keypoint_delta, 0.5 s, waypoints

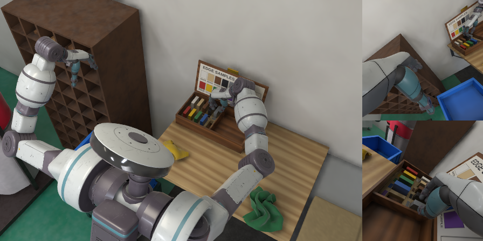R 190 1439 1294, -2 100 4, -81 -4 58, 21, tips 20 37 153, 30 79 155, 5 79 154. L -461 1132 1231, 0 100 0, -52 0 -85, 119, tips 21 14 152, 30 -130 154, 6 -130 154. Base. Camera 1524, 0 77 64, 100 1 0

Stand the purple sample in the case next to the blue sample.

R505457485502501490500501503t501498500i500501500m500501500 L501500500 B500500500
